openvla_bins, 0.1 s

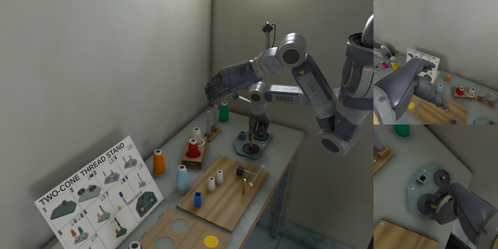R 292 55 1408, -19 96 22, 52 -9 85, 26, tips 15 26 124, 24 67 126, 6 67 125, -10 40 66, -22 39 59. L 122 -112 960, -13 37 92, 98 -8 17, 96, tips 15 12 123, 21 -106 124, 4 -106 125, -13 -107 122, -28 -104 102. Base. Camera 865, -2 -85 -53

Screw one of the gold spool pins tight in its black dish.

128 127 128 127 92 106 69 128 128 128 128 128 128 128 128 128 128 128 128 128 128 128 128 128 128 128 128 128 255 128 128 128 128 128 128 128 128 128 128 128 128 128 128 128 128 128 128
